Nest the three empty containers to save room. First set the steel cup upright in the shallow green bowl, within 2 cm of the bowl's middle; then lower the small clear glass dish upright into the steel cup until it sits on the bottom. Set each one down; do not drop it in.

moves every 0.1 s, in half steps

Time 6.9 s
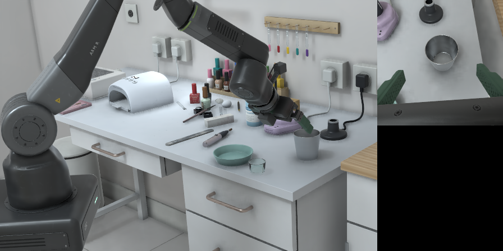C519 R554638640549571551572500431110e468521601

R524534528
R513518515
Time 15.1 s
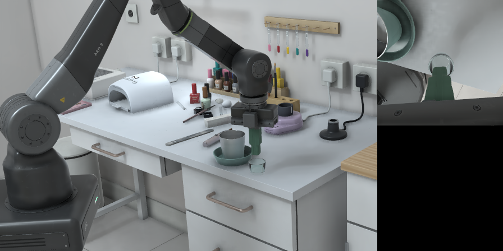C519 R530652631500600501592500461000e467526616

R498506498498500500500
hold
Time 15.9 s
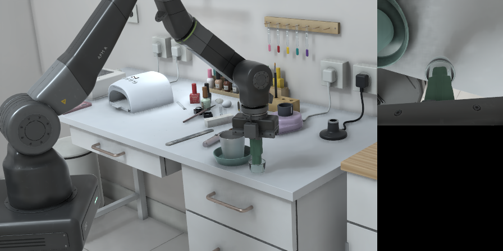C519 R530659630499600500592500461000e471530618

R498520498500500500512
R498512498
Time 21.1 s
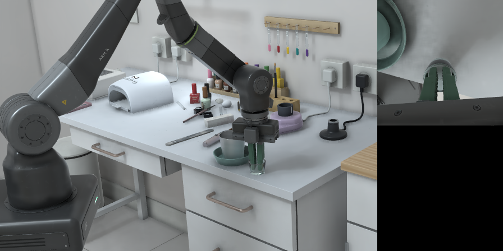C519 R530662630499600500592500461008e472532619

R498480498
R498460498
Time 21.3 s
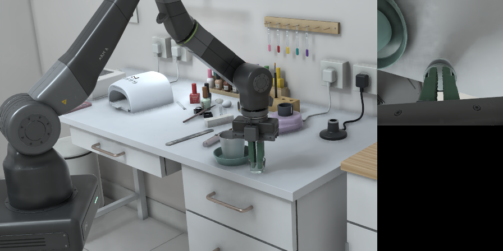C519 R530659630499600500592500461008e472531618

R498436500
R496422504
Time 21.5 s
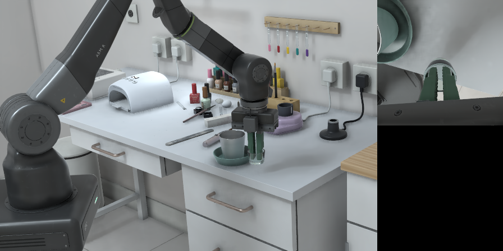C519 R530652630500600500592500461008e469527617

R488416519500496500500
R477424538500490500500
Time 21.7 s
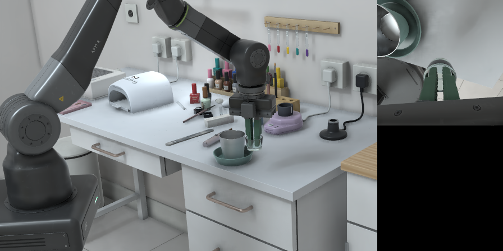C519 R529646632500600500592500462008e464523615

R465448561500486500500
R456474576500482500500
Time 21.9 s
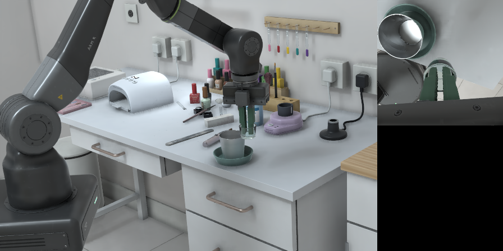C519 R524639640500600500595500468008e459520617

R452494578500480500500
R456502572502482500500
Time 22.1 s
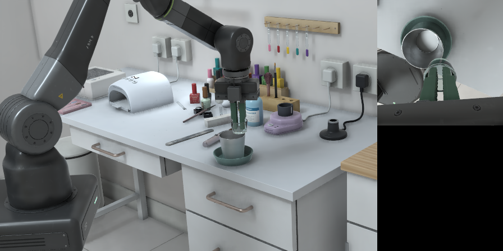C519 R519639649500600499597500475008e456519621

R467504555502486500500
R479502536500492500500
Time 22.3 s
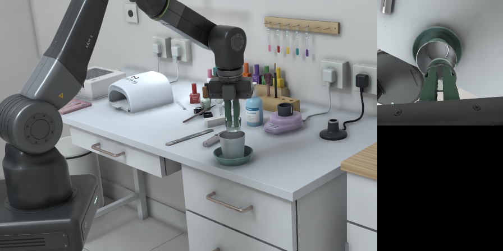C519 R517639653500600500598500479008e454520624

R489500515500496500500
hold
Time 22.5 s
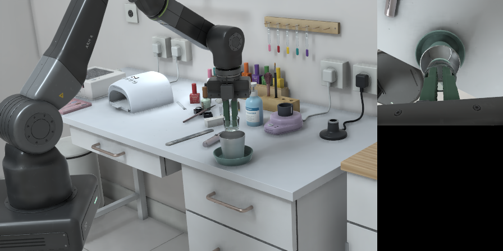C519 R516640655500600499598500480008e454520625

R498498498
hold
R498502498
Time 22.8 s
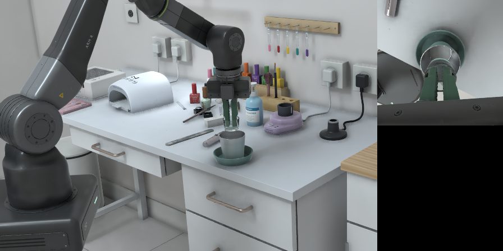C519 R516640655500600500598500480008e454520625

R498514498
R498530498
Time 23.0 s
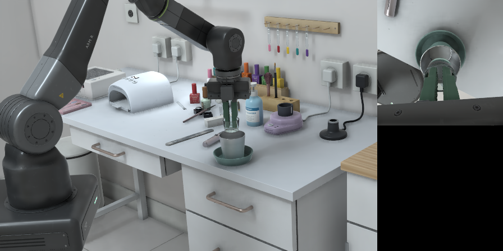C519 R516640655500600500598500480008e454520626

R498548500
R498558498
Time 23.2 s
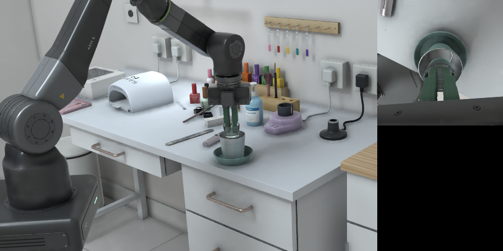C519 R516646656500600500598500480008e456523627

R498558498
R498552498
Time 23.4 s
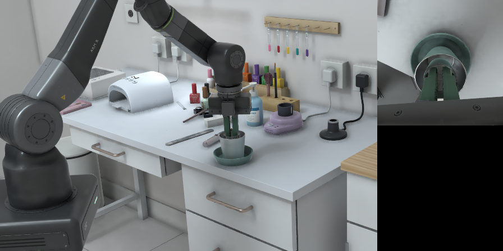C519 R516653656500600500598500480008e459526629

R498540498
R498526498
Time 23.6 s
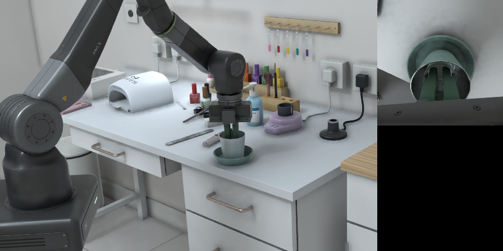C519 R516657656500600500598500480008e461529631

R498516498
R500510498
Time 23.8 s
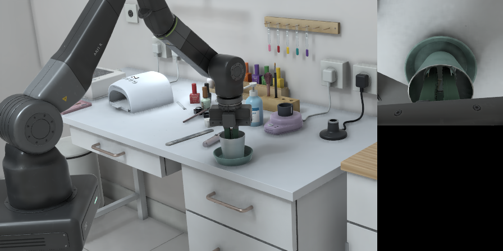C519 R516660656500600500598500480008e462530632

R500504498
hold
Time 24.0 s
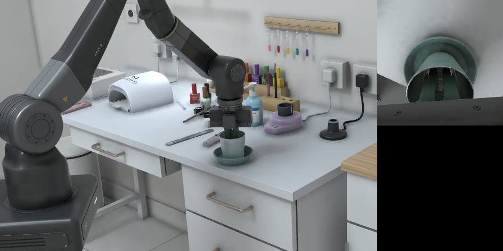C519 R516660656500600500598500480008e462530632

R498500498500500500495
hold
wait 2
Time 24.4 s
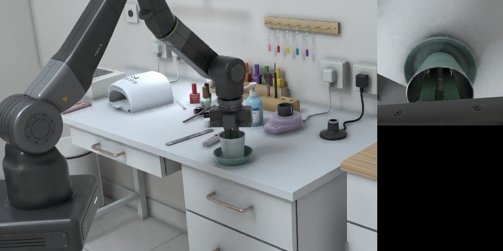C519 R516660656500600500598500480006e462530632

hold
hold
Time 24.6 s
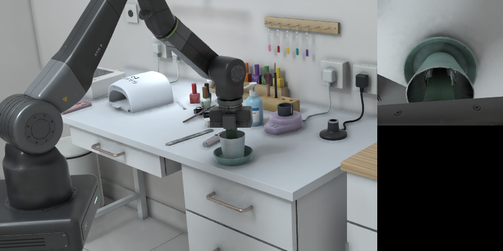C519 R516660655500600500598500480000e462530632

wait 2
R498478498
R498456498
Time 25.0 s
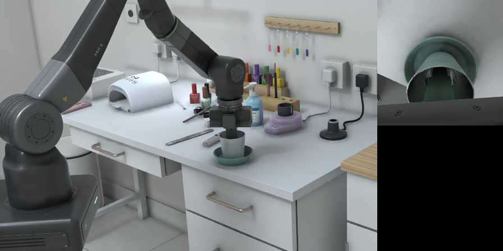C519 R516659655500600500598500480000e461530632

R498432500
R498418498502500500540
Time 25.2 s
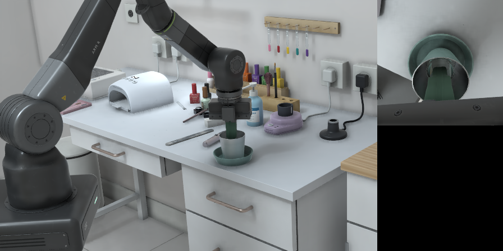C519 R516655655500600500598500480000e459526629

R492410497506500499540
R483414491514500497540
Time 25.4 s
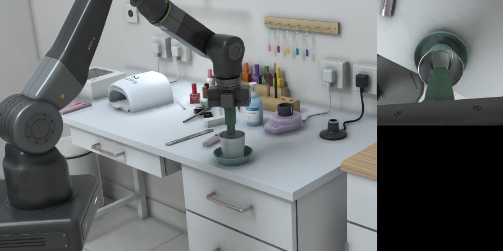C519 R515643655500600502598500480000e454521625

R473430486522500494540
R464444481530500493540
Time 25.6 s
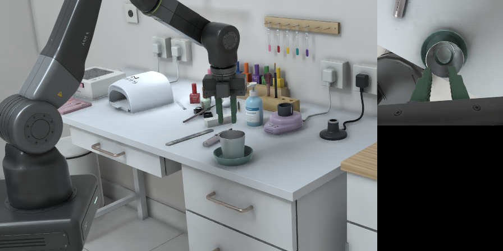C519 R512635654502600509598500480036e449515620

R460456479532500495540
R460460481532500495540
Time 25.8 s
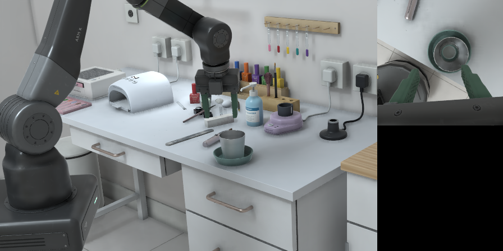C519 R508631652504598521598500481074e444509613

R469470487524500496536
R479478490516500497500
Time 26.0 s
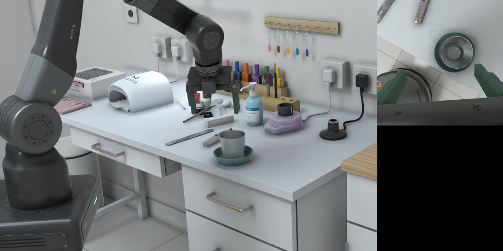C519 R505627650506595530598500481110e440506609

R490490495508500497500
R496496496
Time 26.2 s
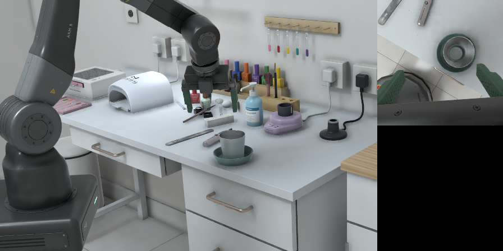C519 R504626650507594533598500480110e438505607

hold
hold
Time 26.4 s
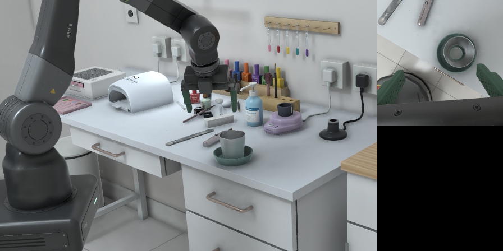C519 R504626650507594533598500481110e438505607

hold
hold
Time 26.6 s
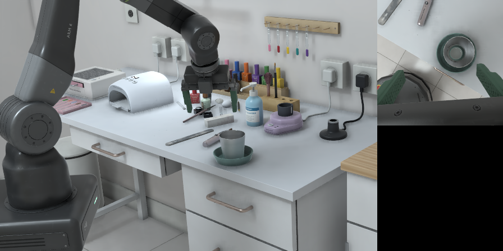C519 R504626650507594533598500481110e438505607

hold
hold
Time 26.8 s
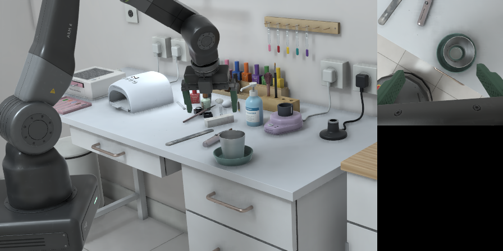C519 R504626650507594533598500481110e438505607

hold
hold
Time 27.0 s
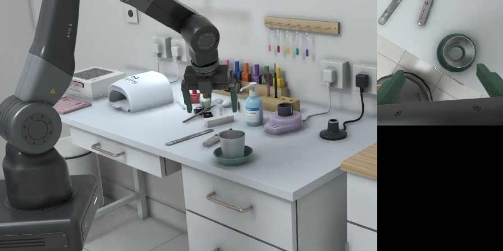C519 R504626650507594533598500481110e438505607

done
